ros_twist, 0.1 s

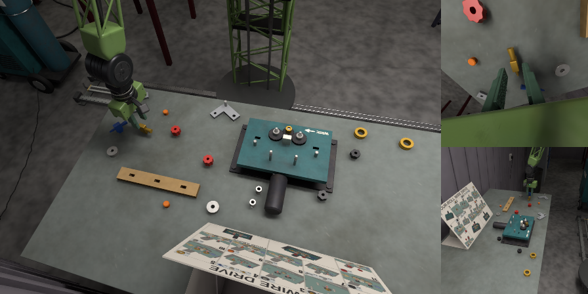R 807 -150 907, 0 0 -100, 99 -11 0, 30. Base. Camera 1240 361 1648, -48 -26 -84, -34 94 -10

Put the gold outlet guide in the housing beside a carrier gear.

twist: {linear: {x: -0.001, y: 0.000, z: -0.048}, angular: {x: 0.00, y: 0.00, z: 0.00}}
gripper: {position: 0.030}
cmd_vel: {linear: {x: 0.000, y: 0.000}, angular: {z: 0.00}}
